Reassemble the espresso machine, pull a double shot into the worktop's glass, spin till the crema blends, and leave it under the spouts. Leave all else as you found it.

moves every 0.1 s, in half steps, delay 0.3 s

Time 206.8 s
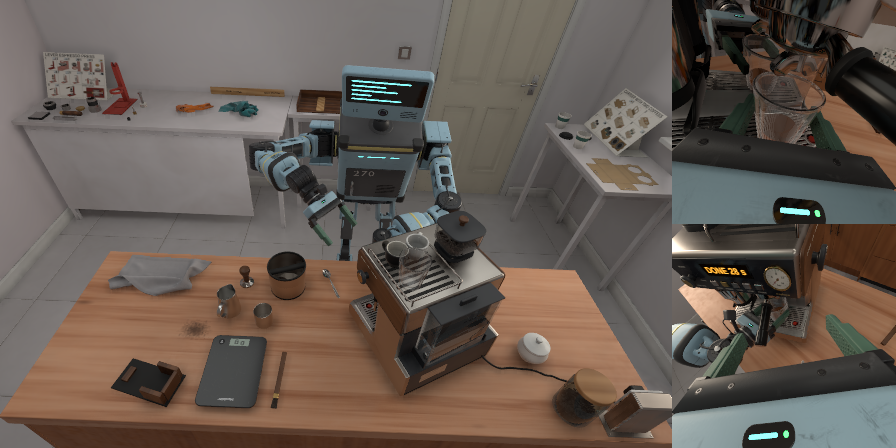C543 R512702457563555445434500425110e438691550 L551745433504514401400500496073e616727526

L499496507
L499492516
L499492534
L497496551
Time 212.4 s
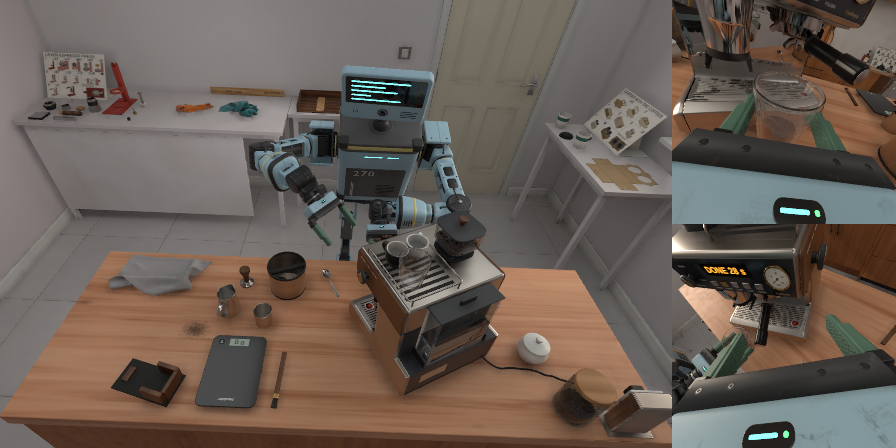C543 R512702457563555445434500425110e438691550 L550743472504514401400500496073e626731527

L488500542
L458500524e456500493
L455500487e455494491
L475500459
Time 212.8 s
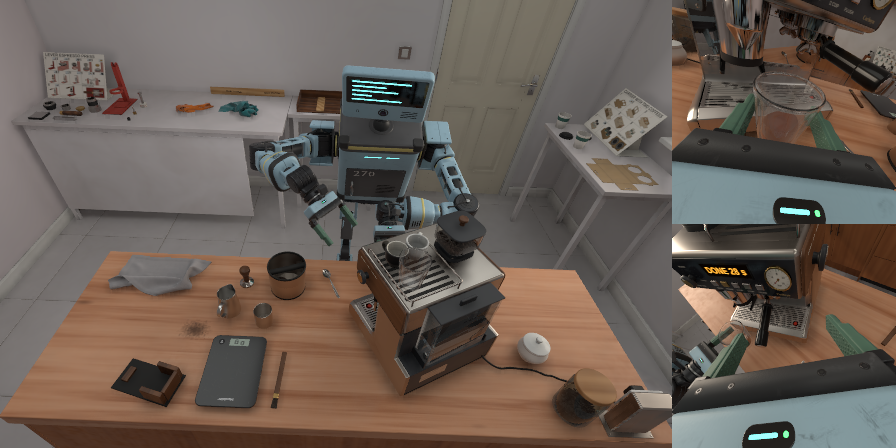C543 R512702457563555445434500425110e438691550 L558743473503514401400500497073e634731529

L512500458
L544498475
L545498513
L526498543
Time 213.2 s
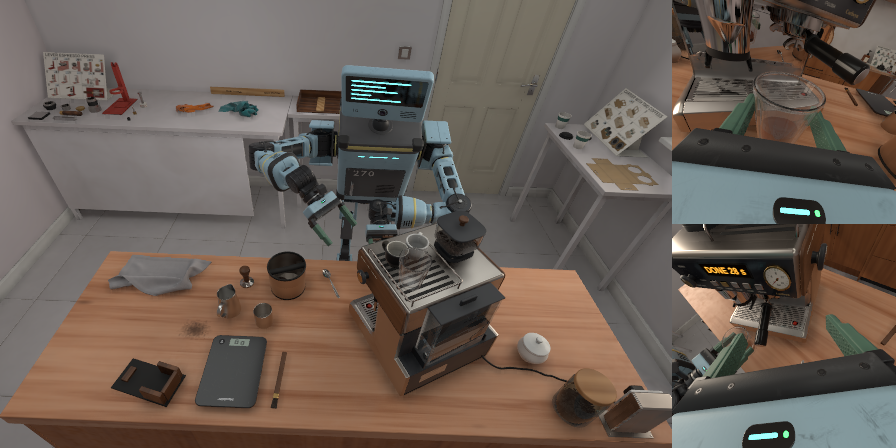C543 R512702457563555445434500425110e438691550 L550743472504514401400500496073e626731527

L486500543
L456502525
L455500487
L476498458
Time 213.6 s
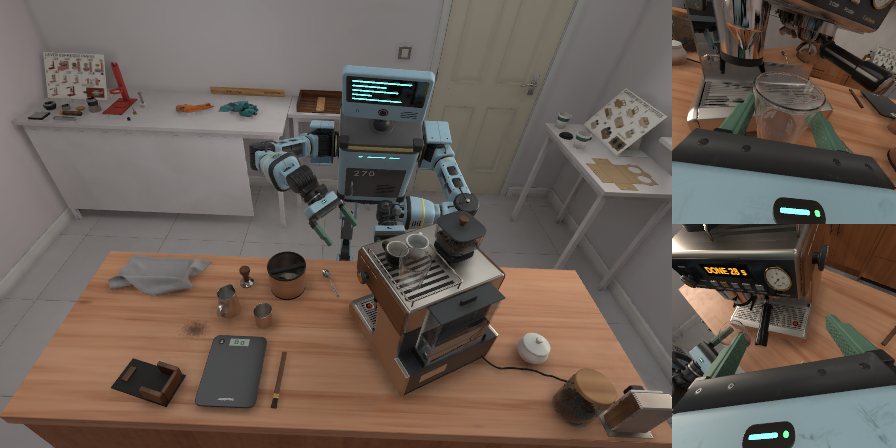C543 R512702457563555445434500425110e438691550 L558743473503514401400500497073e634731529

L514498457
L542500476
L542500512e541492506
L523498540
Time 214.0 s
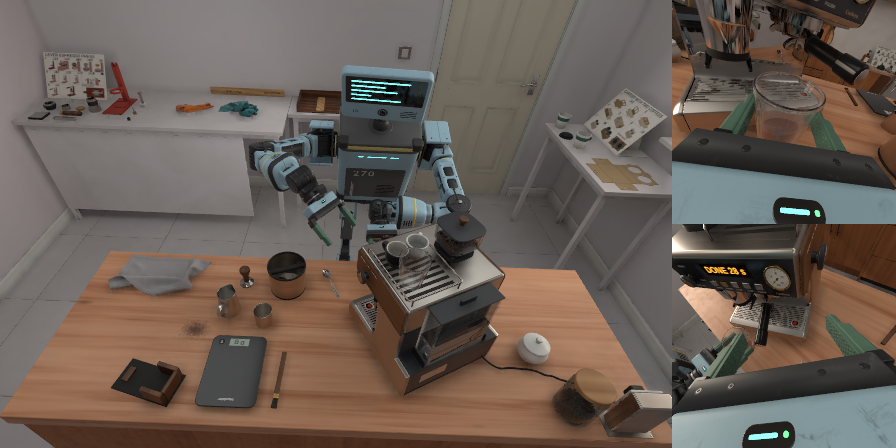C543 R512702457563555445434500425110e438691550 L550743472504514401400500496073e626731527

L490498534
L467502515
L471500492
L490500480
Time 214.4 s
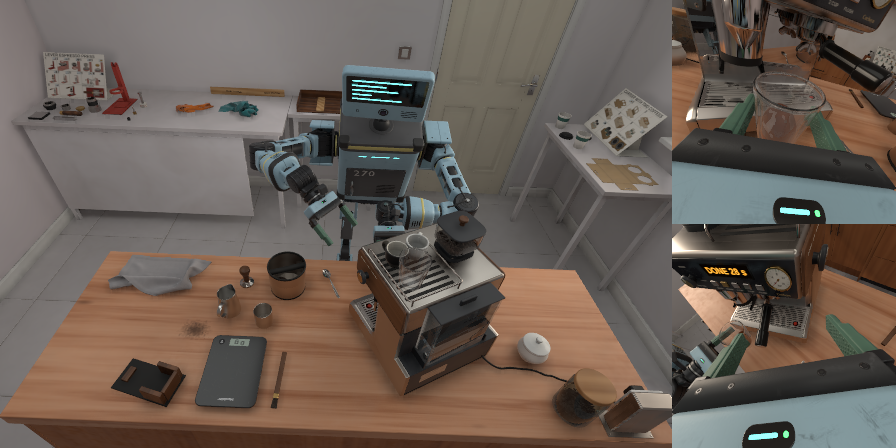C543 R512702457563555445434500425110e438691550 L558743473503514401400500497073e634730528

L506498486
L511500499
hold
L501500502
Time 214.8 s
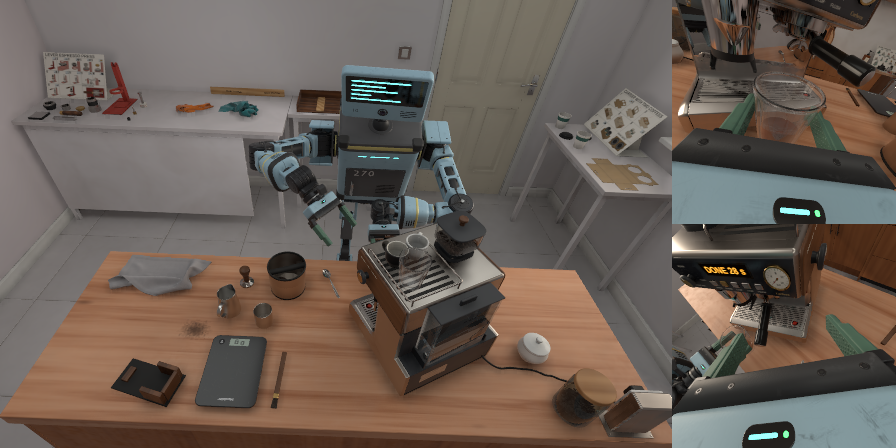C543 R512702457563555445434500425110e438691550 L553743473504514401400500496073e629731528

hold
hold
hold
hold
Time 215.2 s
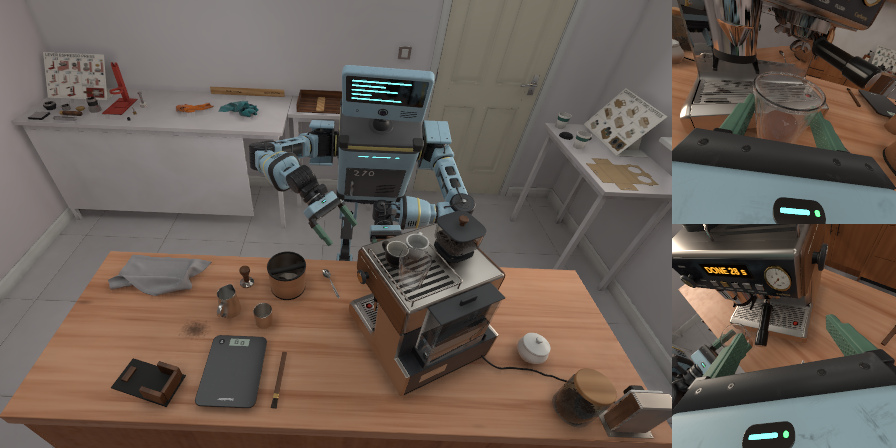C543 R512702457563555445434500425110e438691550 L554743473504514401400500496073e630731528

hold
hold
hold
hold
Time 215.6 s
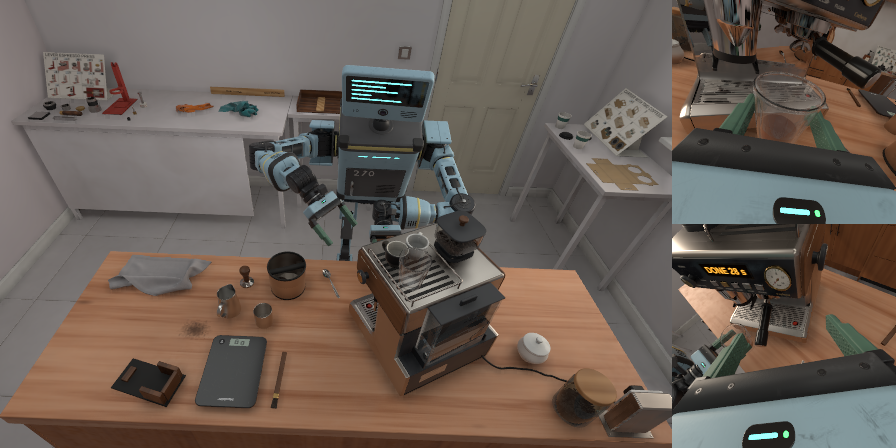C543 R512702457563555445434500425110e438691550 L554743473504514401400500496073e630731528

hold
hold
hold
L499500489
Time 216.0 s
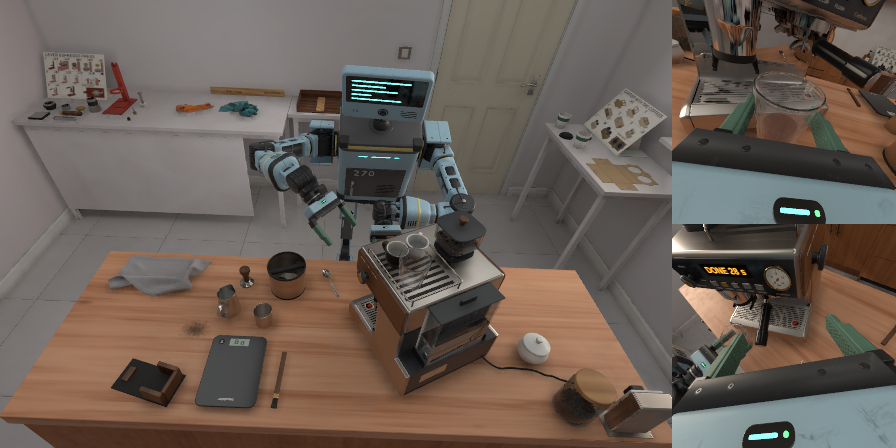C543 R512702457563555445434500425110e438691550 L554743473504514401400500496073e630731528

L496500475
L492500454
L490500440
L489502434
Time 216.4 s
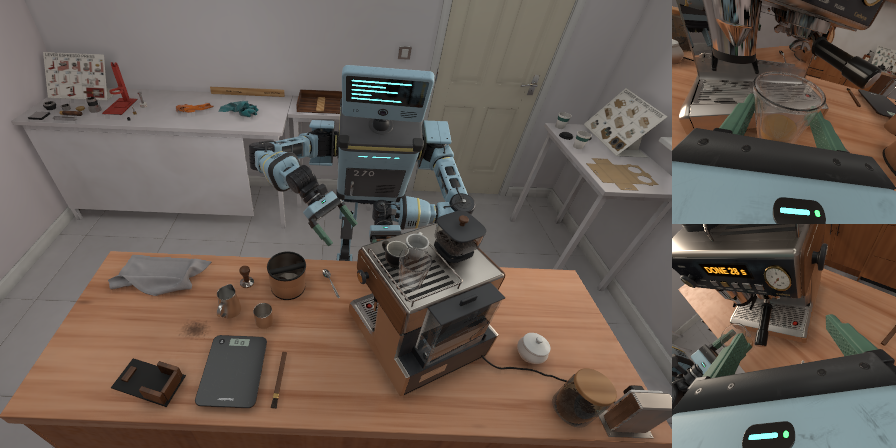C543 R512702457563555445434500425110e438691550 L554743472504514401400500496073e630731528

L489500434
L491500435
L495498437
L497498441
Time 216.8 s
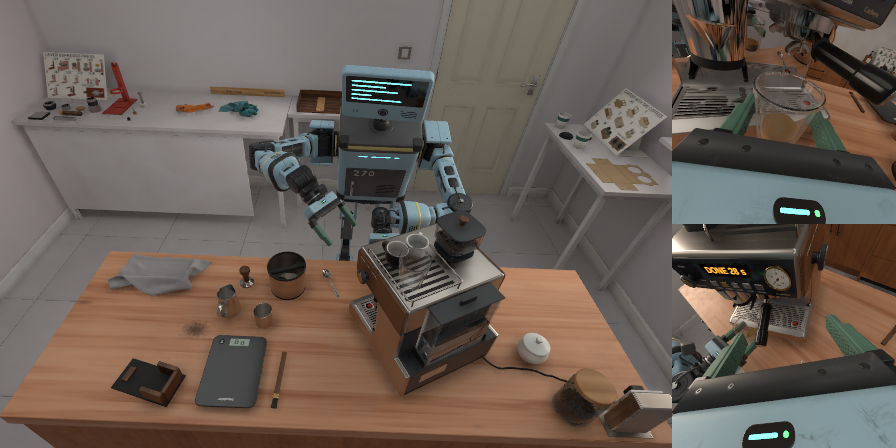C543 R512702457563555445434500425110e438691550 L552744460504515401400500496073e626730527

L500498442
L501498445
L502498447e479488495
Re499496503 L501498459e480488497
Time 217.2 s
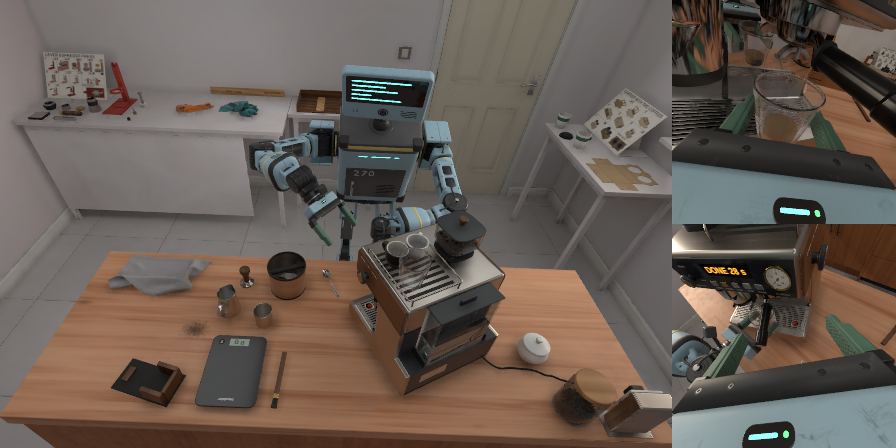C543 R512702457563555445434500425110e438691550 L550744446504514401400500496073e621729526

L502498470
L502496486
hold
L500500500
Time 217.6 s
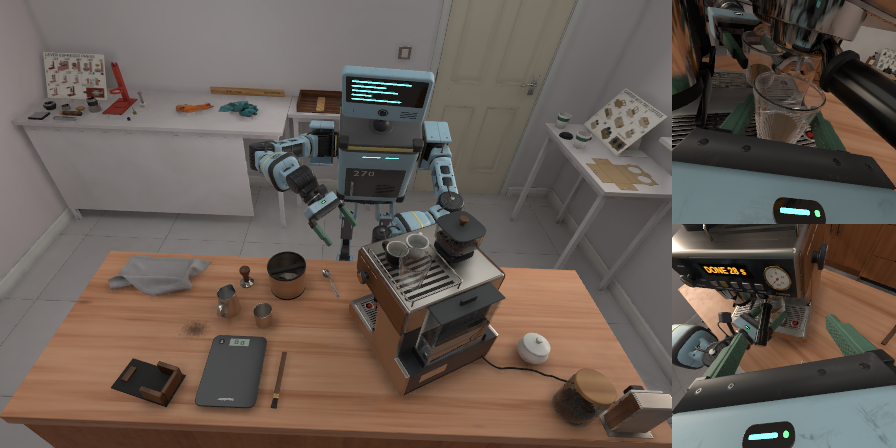C543 R512702457563555445434500425110e438690550 L551744435504515401400500496073e617727526

hold
hold
L500502500
L500506500
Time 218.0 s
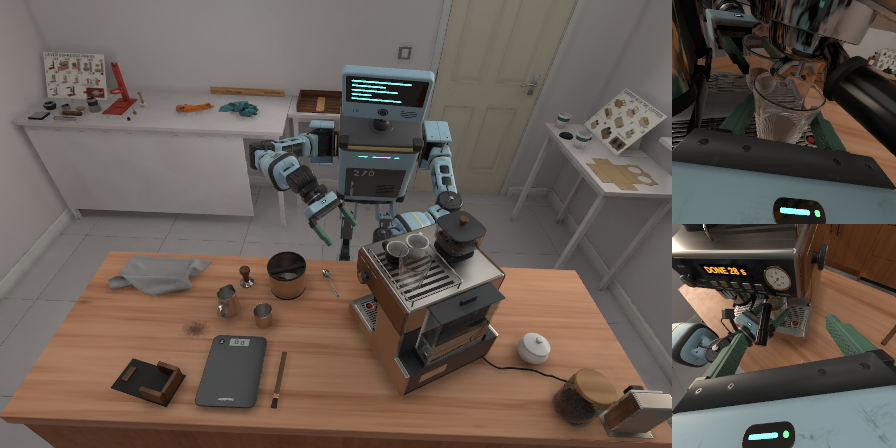C543 R512702457563555445434500425110e438690550 L551744433504515401400500496073e616727526

L500510500
L500510500
L500510500
L500500500500500500500
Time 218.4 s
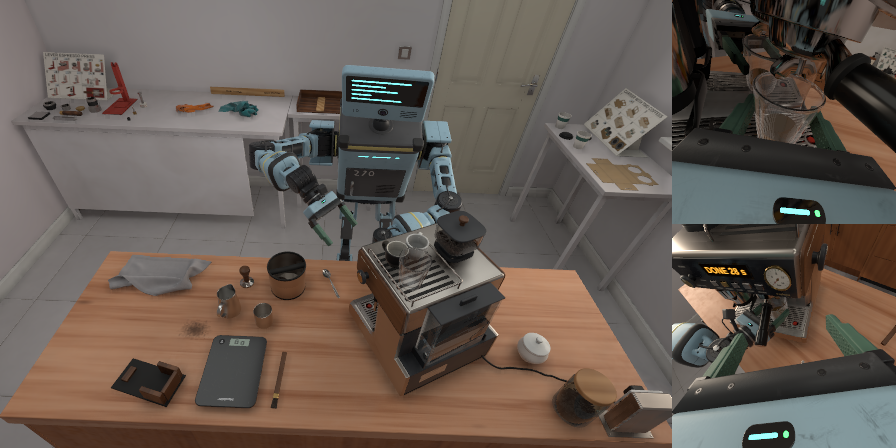C543 R512702457563555445434500425110e438690550 L551745433504514401400500496073e616727526

hold
hold
hold
hold
